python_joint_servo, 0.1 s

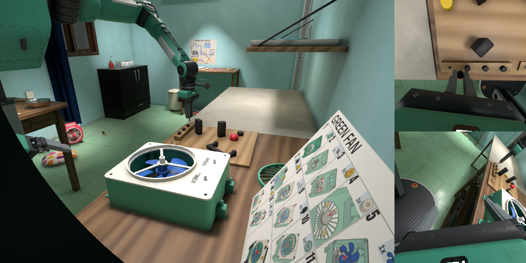R joints -20 6 -17 126 -126 91 -121, 267 -3 863, -13 81 -57, 60 52 61, 110. L joints 60 93 -100 107 77 -51 18, 348 586 842, 1 1 -100, 0 -100 -1, 14. Torso joints 729. Base. Camera 864 -255 1153, -46 81 -37, 87 49 -1
right.servo_j([-0.357, 0.102, -0.297, 2.194, -2.200, 1.595, -2.113])
right.gripper.move(0.110)
left.servo_j([1.052, 1.625, -1.753, 1.862, 1.353, -0.889, 0.310])
left.gripper.move(0.014)
torso.move(0.729)
base.move(0.000, 0.000, 0.000)

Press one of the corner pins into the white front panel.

right.servo_j([-0.356, 0.102, -0.298, 2.194, -2.201, 1.595, -2.112])
left.servo_j([1.051, 1.591, -1.720, 1.968, 1.276, -0.953, 0.467])
left.gripper.move(0.000)
